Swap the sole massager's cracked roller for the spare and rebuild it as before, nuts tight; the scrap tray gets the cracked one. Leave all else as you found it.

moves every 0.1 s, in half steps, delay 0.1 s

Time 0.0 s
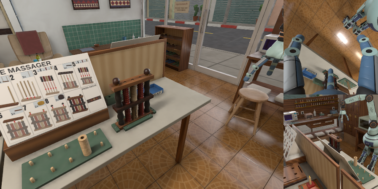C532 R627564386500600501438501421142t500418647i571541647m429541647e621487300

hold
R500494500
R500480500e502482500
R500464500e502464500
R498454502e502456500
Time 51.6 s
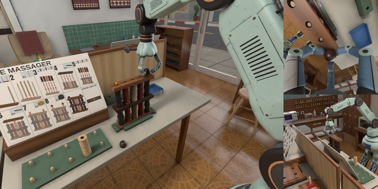C532 R505568417500600500563500577037t500473632i523513633m477513632e545489342

R502500498502614500500
R502500498502612498500
R500500498500610500500t500505500i496497500m504498500
R498500500500612500500
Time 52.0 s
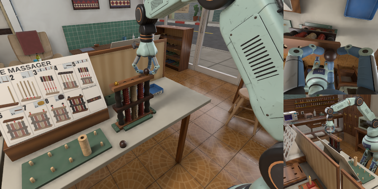C532 R505568417500600501599500514037t500473632i523513633m477513632e545488342

R500500500500608500500i495497499m504498500
R500500500500588500500t500499500i499500499m501500500
R500500500500556500500t500506497i490495494m509494494
R500500500500486500500t500513492i482490486m518489486
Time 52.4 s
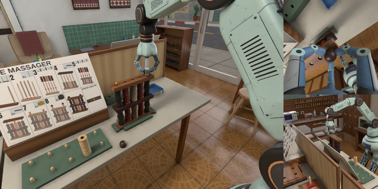C532 R505568417500600500581501442029t500477632i519511632m481512633e545488342

R500500500500420500500t500516490i480489484m520487483
R500498500500390500500t500512493i485490489m516490488
R498498500500382500500t500514492i483489487m519489486
R498498500500382500500t500515490i481487484m521488483
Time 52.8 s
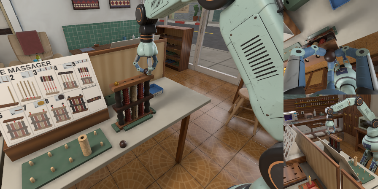C532 R505568417500600500599500490025t500478632i516510631m482511632e545488342

R498498500500384500500t500517489i479486482m523486481
R500498500500384500500
R500498500500382500500i480486482m522486481
R500498500500384500500t500516489i481486483m522487482
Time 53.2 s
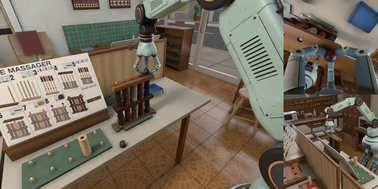C532 R505568417500600501579500562025t500478632i516510631m482511632e545488342

R500498500498384500500
R500500500498384500500t500515490i482487485m521488483
R500500500500384500500
R500500498500382500500i483488485m519488484
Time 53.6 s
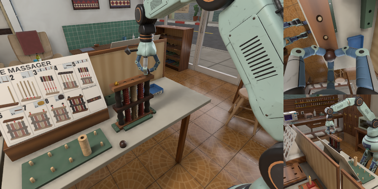C532 R505568417500600500503500600025t500478632i516510631m482511632e545489342

R500500500500384500500i483488486m519488485
R500500500500384500500t500514490
R502498500498384500500
R502498500498384500500
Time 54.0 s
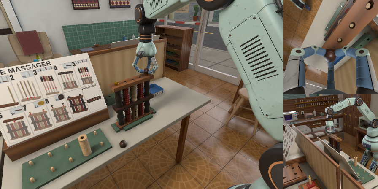C532 R504568417500600501425499566025t500478632i516510631m482511632e545488342

R502500500500384500500
R502498500500382500500
R502498500500384500500
R502498500500384500500
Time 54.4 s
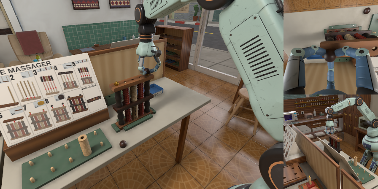C532 R505568417500600500401500485025t500478632i516510631m482511632e545488342

R502500500500384500500
R502500502498384500500t500514491i484488487m518488486
R500498502498382500500t500511493i488490490m514491489
R500498502500382500500t500504498i495496497m505497497
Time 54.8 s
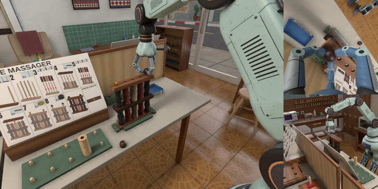C532 R505568416500600500448500415025t500478632i516510631m482511632e545488342

R502500500500392502500t500499500i501500500m499500500
R502500500500434500500t500497500i503502500m497502500
R500500500500476500500t500495500i504502500m496502500
R498500500
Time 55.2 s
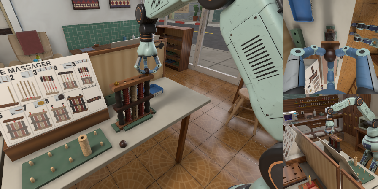C532 R505567417500600500518500402029t500476632i517511632m480511632e545488342

Rt500498500
R500500500500508500500i502501500
R500500500500546500500i502501500
R498500500500588500500i502501500
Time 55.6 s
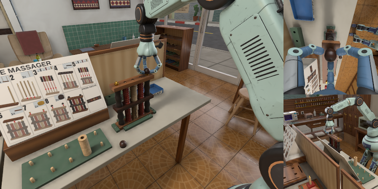C532 R505567417500600500518500402035t500473632i520512632m478513632e545488342

R498500500500610500500i502500501
R498500498500614498500
R500500500500612498500
R500500500500612500500
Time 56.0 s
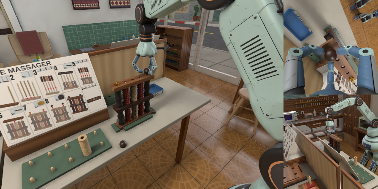C532 R505567417500600500447500415037t500473632i523513632m478513632e545488342

R500500500500612500500
R500500500500612500500
R498500502500612498500
R500500502500612498500
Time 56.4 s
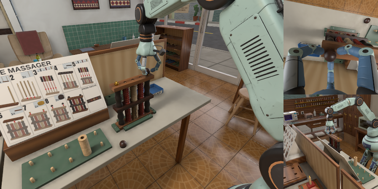C532 R505567417500600500400500494037t500473632i523513633m478513632e545488342

R500500502500612500500
R500500500502610500500
R500500500502614500500
R500500500500612500500
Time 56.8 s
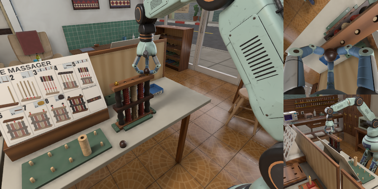C532 R505567417500600501429500571037t500473632i523513633m478513632e545488342

R502500502500612500500
R502500502500612500500
R500500500500614500500
R500500500500612500500
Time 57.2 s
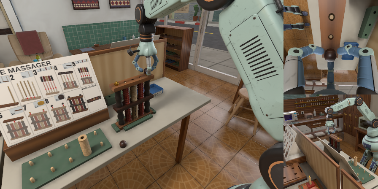C532 R505567417500600500506500600037t500473632i523513633m478513632e545488342

R500500500500612500500
R502500500500614500500
R502500498500612500500
R500500498500612500500
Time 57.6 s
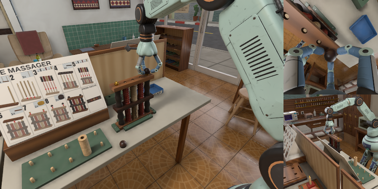C532 R505567417500600500579500561037t500473632i523513633m478513632e545488342

R500500500500612498500
R500500500500612498500t500505500i496498500m504498500
R500500500502612500500
R500500498502608500500t500505500i495498500m504498500
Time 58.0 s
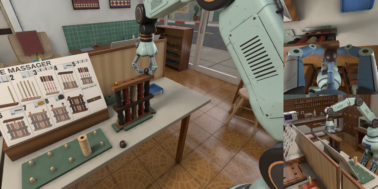C532 R505567417500600500600500492035t500474632i522513633m478512632e545488342

R500500498500588500500t500503500i496498500m504498500
R500500500500554500500t500498500i499500499m501500500
R500500500500486500500t500501499i496497497m504497498
R500500500500420500500t500504497i493496495m507495495
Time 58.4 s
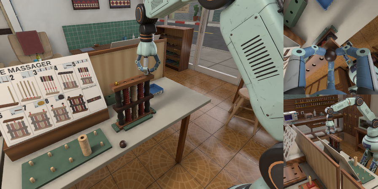C532 R505567417499600501576501435028t500477633i519511633m482512633e545488342

R500500502500388500500t500506497m507495495
R498500502500382500500t500506497i493494496
R498498500500384500500t500506497i492494495m507495495
R498498500500382500500t500506497i492493495m508495495
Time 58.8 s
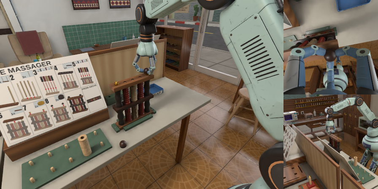C532 R505567417500600500599500511026t500478632i517511632m483510632e545488342

R498498500500382500500
R498498500500384500500
R498498498498384500500
R498498498498384500500
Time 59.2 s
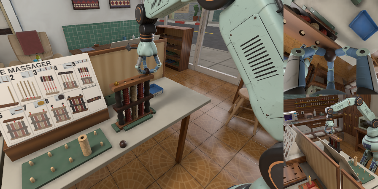C532 R505567417500600501555499583025t500478632i517511632m483510632e545488342

R498500498500384500500
R498500498500382500500
R498498498498384500500t500507496i493492494
R498498498498384500500
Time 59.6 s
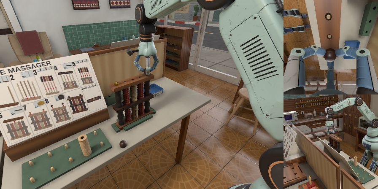C532 R505567417500600501481499598025t500478632i517511632m483510632e545488342

R498498498500384502500
R500498498500384502500
R500498498500382500500
R500498498500384500500
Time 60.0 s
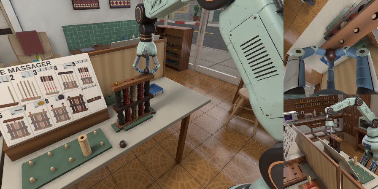C532 R505567417499600500413499549025t500478632i517511632m483510632e545488342

R500498500500384500500
R502498500500384500500i493492495
R502498500500382500500
R502498500500384500500
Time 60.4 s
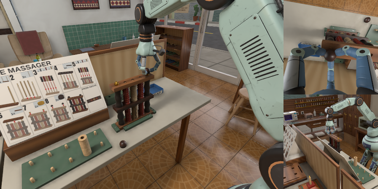C532 R504567417500600500411500454025t500478632i518510632m483510632e545488342

R502498500500384500500
R502498502500384500500t500505497i494494496m505495496
R502500502500382500500t500502499i498498499m502498499
R502500502500398500500t500499500i501500500m499501500
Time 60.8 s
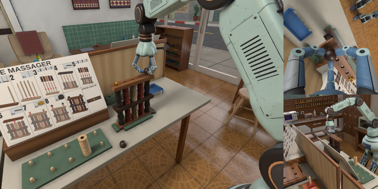C532 R505567416500600500467500406025t500478632i518510632m483510632e545488342

R502500500500482500500t500497500i503501500m497502500
R500500500500566500500t500496500i504502500m497502500
R498500500500608500500
R498500500500618500500t500499500i502501500
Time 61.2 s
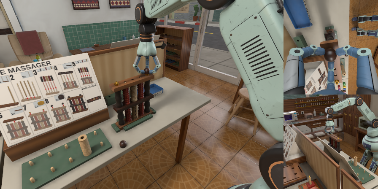C532 R505567416500600500484500401031t500475632i520512632m481512632e545488342

R500500500500616500500i502501500m498501500
R500500500500616500500m498501500
R498500502500616500500
R498500502500616498500
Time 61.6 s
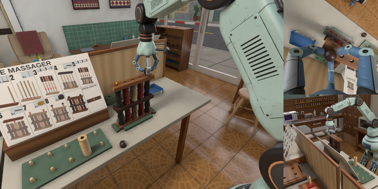C532 R505567417499600500409500459036t500474632i523513632m478513632e545488342

R500500500500616498500m499500500
R500500500500616500500
R500500500500618500500
R500500502500616500500
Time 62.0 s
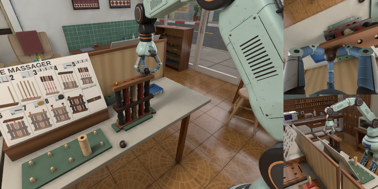C532 R505567417500600500406500534036t500474632i523513632m477513632e545488342

R500500502500616500500
R502500500500616500500
R502500500500616498500
R500500500500614498500
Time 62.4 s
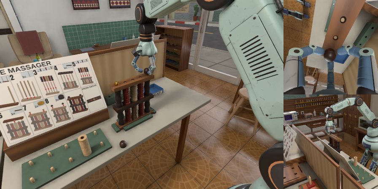C532 R505567417500600500466500594036t500474632i523513632m477513632e545488342

R500500500502614500500
R500500500502616500500
R502500500500618500500
R502500500500616500500
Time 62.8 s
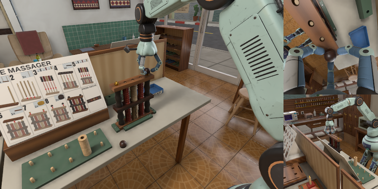C532 R505567417500600501550499587036t500474632i523513632m477513632e545488342

R500500500500616500500
R500500500500616500500
R500500500500616500500
R500500498500616498500t500505500i496498500m504498500
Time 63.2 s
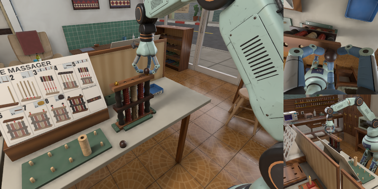C532 R505567417500600500600500507036t500474632i523513632m477513632e545488342

R500500498500618498500
R500500498502610500500i496497500
R500500500502568500500t500498500i496497500m504498500
R500500500500524500500t500500499i497498498m503498498
